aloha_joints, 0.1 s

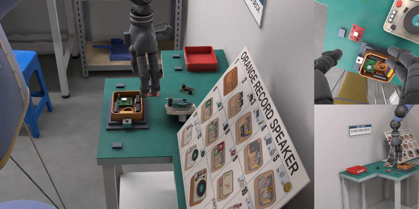R joints 136 8 -119 127 -46 25 -80, 516 79 879, -1 0 -100, 28 -96 0, 103, tips 0 -67 177, 15 58 178, -15 58 178. Torso joints 483. Camera 510 -900 1505, 4 81 -59, 100 -5 0
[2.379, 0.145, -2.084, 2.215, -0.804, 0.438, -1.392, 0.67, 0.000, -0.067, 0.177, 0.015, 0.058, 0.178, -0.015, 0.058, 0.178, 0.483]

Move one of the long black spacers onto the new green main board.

[2.352, 0.137, -2.076, 2.174, -0.831, 0.438, -1.141, 0.55, 0.000, -0.058, 0.177, 0.015, 0.046, 0.177, -0.015, 0.047, 0.177, 0.483]
